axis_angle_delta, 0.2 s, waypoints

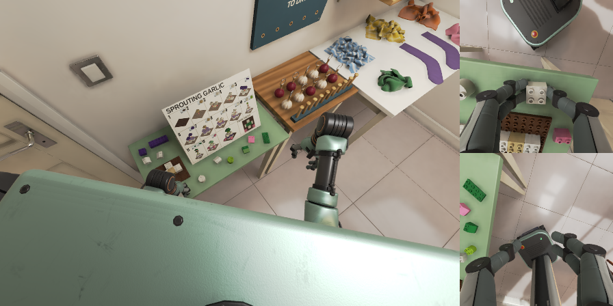R 441 -216 914, 0 0 -100, -41 -91 0, 47, tips 0 -33 145, 12 32 146, -12 31 146. L 239 263 762, 0 0 -100, -76 65 0, 27, tips 0 22 146, 12 -21 147, -12 -21 147. Base. Camera 112 12 1561, 43 8 -90, 19 -98 0

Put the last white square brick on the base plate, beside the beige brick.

right gripper: 4.8; thumb: 0.0 -0.1 0.0; index: 0.0 0.0 0.0; middle: 0.0 0.1 0.0
left position: 0.2 0.1 0.5; gripper: 1.1; thumb: 0.0 -2.7 -1.3; index: 0.0 2.0 -0.8; middle: 0.0 1.9 -0.8
base: 0.0 0.0 0.0
